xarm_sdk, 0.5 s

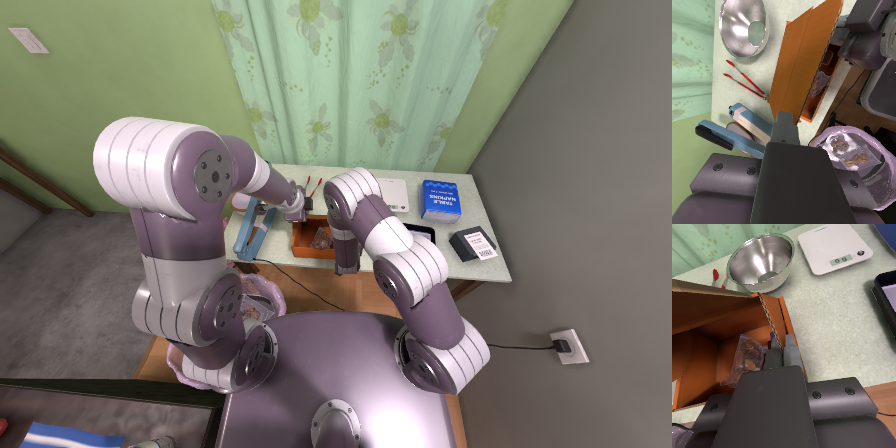R 467 -50 850, 79 -7 -61, -16 -98 -8, 6. L 456 103 1012, 45 -10 -89, -89 -4 -44, 0. Base. Head 0 55. Camera 14 1 1574, 57 0 -82, 0 -100 0
right.set_servo_cartesian([466.9, -49.5, 850.0, -172.1, -51.7, -15.4])
right.set_gripper_position(59)
left.set_servo_cartesian([455.7, 102.6, 1012.2, -153.5, -6.2, -90.4])
left.set_gripper_position(0)
base.move(0.0, 0.0, 0.0)
head.move(0.0, 54.9)

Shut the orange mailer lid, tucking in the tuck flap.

right.set_servo_cartesian([467.4, -49.7, 849.5, -172.0, -51.7, -15.5])
right.set_gripper_position(61)
left.set_servo_cartesian([463.1, 63.0, 988.3, -154.3, -6.0, -96.0])
left.set_gripper_position(32)
head.move(0.1, 54.8)
